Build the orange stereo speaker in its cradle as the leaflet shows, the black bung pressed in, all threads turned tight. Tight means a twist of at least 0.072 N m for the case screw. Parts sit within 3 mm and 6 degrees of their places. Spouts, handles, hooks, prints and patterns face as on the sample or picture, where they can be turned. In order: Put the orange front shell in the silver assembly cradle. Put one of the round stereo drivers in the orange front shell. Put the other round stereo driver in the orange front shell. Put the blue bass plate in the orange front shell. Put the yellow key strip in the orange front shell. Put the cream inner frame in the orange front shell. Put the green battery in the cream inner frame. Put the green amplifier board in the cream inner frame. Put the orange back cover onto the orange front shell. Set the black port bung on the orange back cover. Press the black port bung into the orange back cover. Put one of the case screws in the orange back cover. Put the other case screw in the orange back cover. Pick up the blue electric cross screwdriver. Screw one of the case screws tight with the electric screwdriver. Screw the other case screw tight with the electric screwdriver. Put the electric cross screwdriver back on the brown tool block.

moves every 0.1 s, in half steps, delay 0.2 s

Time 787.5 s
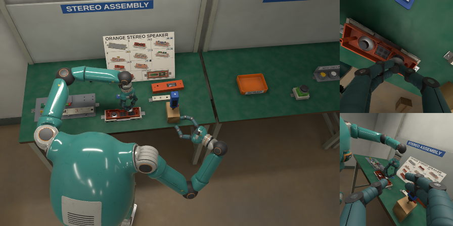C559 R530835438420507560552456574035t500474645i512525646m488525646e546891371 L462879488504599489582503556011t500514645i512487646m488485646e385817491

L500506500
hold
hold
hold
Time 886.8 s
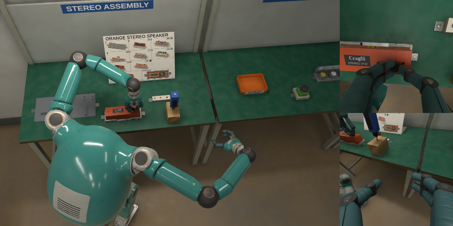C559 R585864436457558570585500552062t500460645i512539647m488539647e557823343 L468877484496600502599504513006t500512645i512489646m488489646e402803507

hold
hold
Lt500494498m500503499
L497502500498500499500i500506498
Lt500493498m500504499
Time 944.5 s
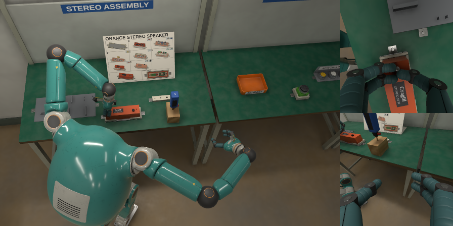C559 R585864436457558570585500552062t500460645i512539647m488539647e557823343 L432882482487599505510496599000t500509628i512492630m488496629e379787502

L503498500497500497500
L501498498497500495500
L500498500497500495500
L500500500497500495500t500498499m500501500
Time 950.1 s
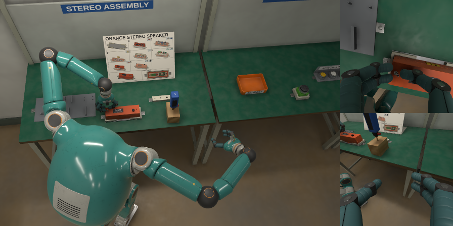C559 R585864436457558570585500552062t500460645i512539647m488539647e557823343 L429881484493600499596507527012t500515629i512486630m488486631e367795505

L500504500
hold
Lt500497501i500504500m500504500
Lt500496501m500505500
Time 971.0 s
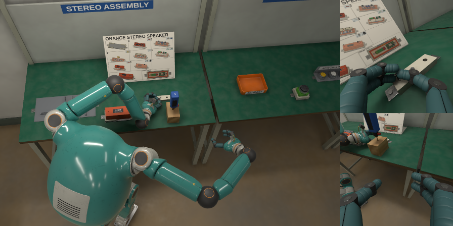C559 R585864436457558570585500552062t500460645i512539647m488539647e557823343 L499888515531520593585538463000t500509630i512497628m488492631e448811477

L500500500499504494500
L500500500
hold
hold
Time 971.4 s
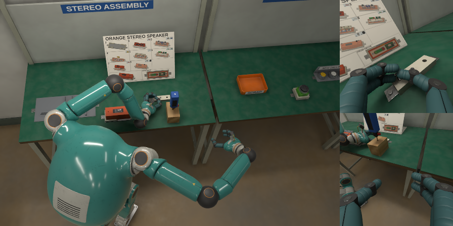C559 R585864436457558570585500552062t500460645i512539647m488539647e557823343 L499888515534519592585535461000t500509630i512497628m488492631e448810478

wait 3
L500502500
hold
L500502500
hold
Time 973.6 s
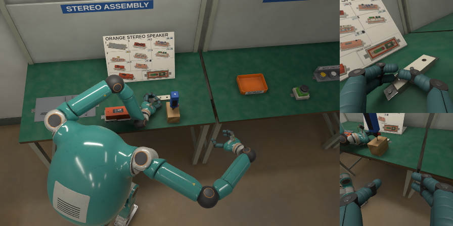C559 R585864436457558570585500552062t500460645i512539647m488539647e557823343 L499888515534519592585535461003t500512629i512494628m488490631e448811478

Li500497501
Lt500503501
Lt500502501i500499501
hold
hold
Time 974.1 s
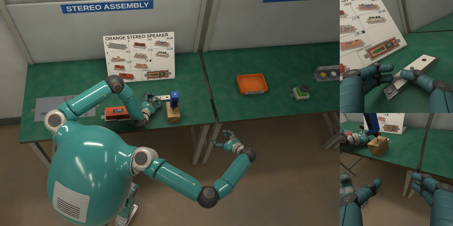C559 R585864436457558570585499552062t500460645i512539647m488539647e557823343 L499888515534519592585534461012t500516629i512487630m488487631e448811478

hold
hold
Lt500501502
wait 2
L500492503t500501501
L500480503
L502460501t500499500
L501444498t500498499
L501436498
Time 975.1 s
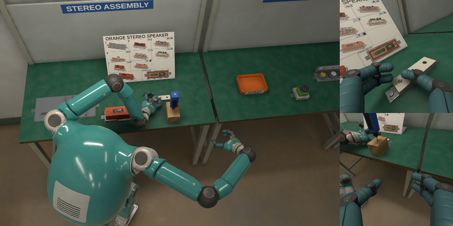C559 R585864436457558570585500552062t500460645i512539647m488539647e557823343 L498885515534519592585535461013t500517630i512487630m488487631e447809478

L500434500e470454514
L500434500e468460517
L502434501e465462518
L500434500e463466519
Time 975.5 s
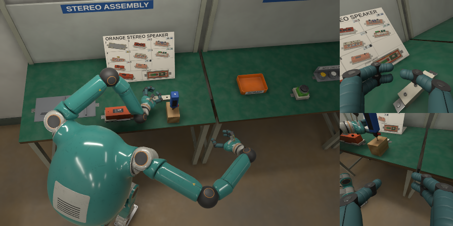C559 R585864436457557570585500552062t500460645i512539647m488539647e557823343 L499871515534519592585535461011t500515630i512487630m488487631e443799479

L500432500e464466515
L500432500e463470516
L502434501e464474515
L502434501e468466505
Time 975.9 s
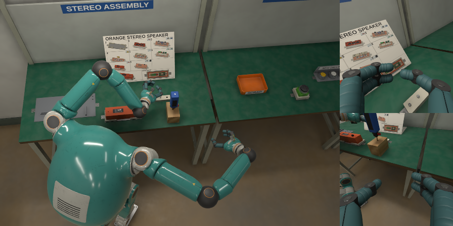C559 R585864436457558570585500553062t500460645i512539647m488539647e557823343 L499856515534519592585535461011t500515630i512487630m488487631e435791483

L501434498e466470506
L500434500e464478512
L499434502e465478510
L502432501501502498500e467484512
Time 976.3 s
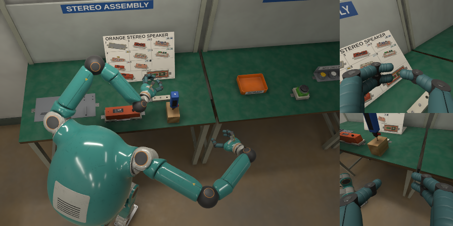C559 R585864436457557570585500552062t500460645i512539647m488539647e557823343 L499842515534519592585535461011t500515630i512487630m488487631e427784485

L503434500e469488513
L500438500e470496517
L500440500e475494511
L500456500e483492502
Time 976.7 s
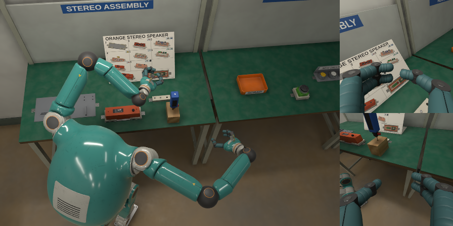C559 R585864436457558570585500552062t500460645i512539647m488539647e557823343 L499827515534519592585534461011t500515630i512487630m488487631e419781487

L500472500500500500500
L500488500
L500496500
hold
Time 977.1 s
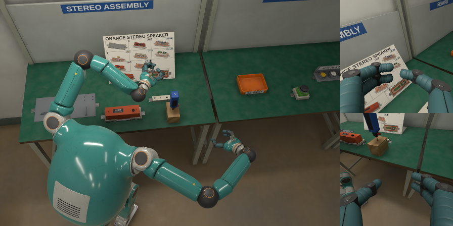C559 R585864436457558570585499552062t500460645i512539647m488539647e557823343 L499819515534519592585535461011t500515630i512487630m488487631e415779488

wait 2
B499497500
B499493500
B498488500
B497485500
B497482500
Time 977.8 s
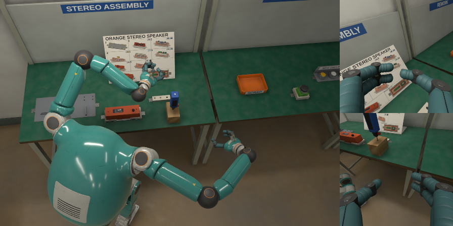C559 R586864436457558570585499552062t500460645i512539647m488539647e558823342 L499818514534519592585534461011t500515630i512487630m488487631e416779488

B496479500
B495476500
B495473500
B495470500
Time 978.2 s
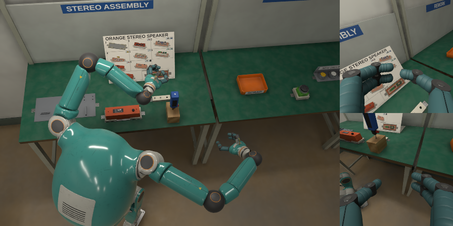C559 R592864431457558570585499552062t500460645i512539647m488539647e565823338 L506819510534519592585534461011t500515630i512487630m488487631e423779483

B494468500
B494467500
B494465500
B493463500
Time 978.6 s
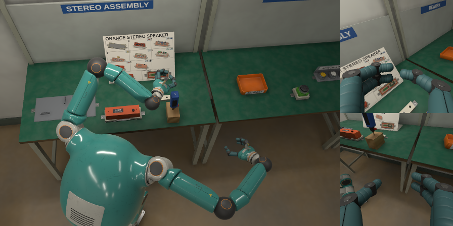C559 R603864424457558570585500552062t500460645i512539647m488539647e576823330 L517819502534519592585534461011t500515630i512487630m488487631e434779476

B493462500
B493462500
B493462500
B493462500
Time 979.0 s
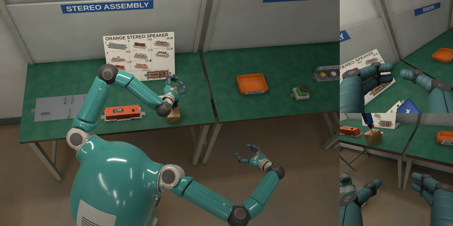C559 R617864415457558570585500552062t500460645i512539647m488539647e589823321 L531819493534519592585535461011t500515630i512487630m488487631e447779467

B493463500
B493464500
B493465500
B494466500
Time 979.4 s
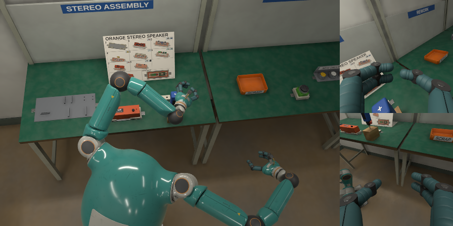C559 R631864405457558570585500552062t500460645i512539647m488539647e604823312 L545819484534519592585535461011t500515630i512487630m488487631e461779457

B495468500
B495470500
B495473500
B495476500
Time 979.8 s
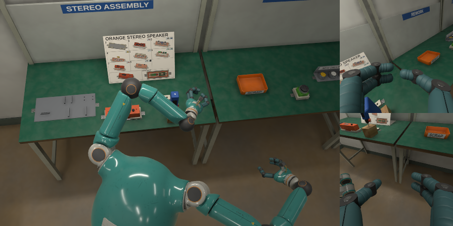C559 R644864397457558570585500552062t500460645i512539647m488539647e616823303 L558818475534519592585535461011t500515630i512487630m488487631e474779449

B496479500
B497482500
B497485500
B498489500
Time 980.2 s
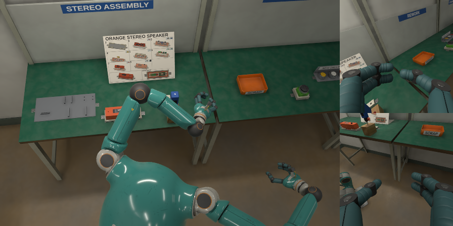C559 R653864390457557570585500552062t500460645i512539647m488539647e625823297 L567818469534519592585535461011t500515630i512487630m488487631e483779443

B499493500
L499500502 B499497500
hold
hold
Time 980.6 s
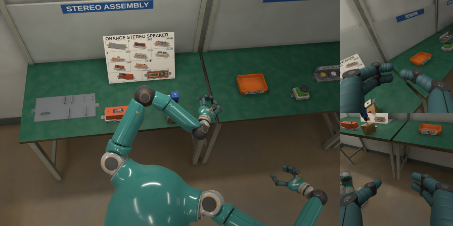C559 R657864387457557570585500552062t500460645i512539647m488539647e630823294 L571818466534519592585535461011t500515630i512487630m488487631e487779440

hold
hold
L500504510497500500500t500499500
L495510522495498503500
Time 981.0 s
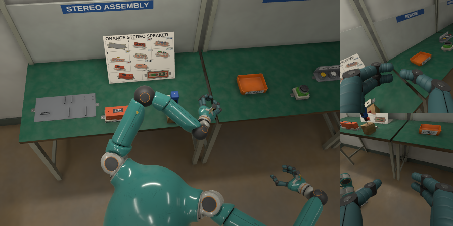C559 R657864388457558570585499553062t500460645i512539647m488539647e630823294 L571818466534519592585534461011t500515630i512487630m488487631e487779439

L490520544488496505500
L489530561482494509500
L485536575478492511500
L480542584475492511500
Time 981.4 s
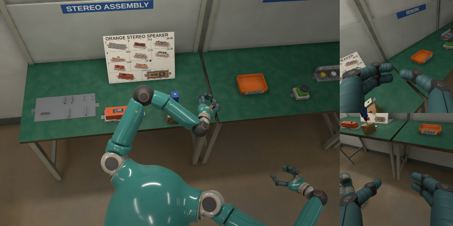C559 R657864387457558570585499552062t500460645i512539647m488539647e630823294 L570821471532524591585534461010t500514630i512487630m488487631e485780442

L476544586473492511500
L474544585471492513500
L469546581470492511500
L465548577471490510500
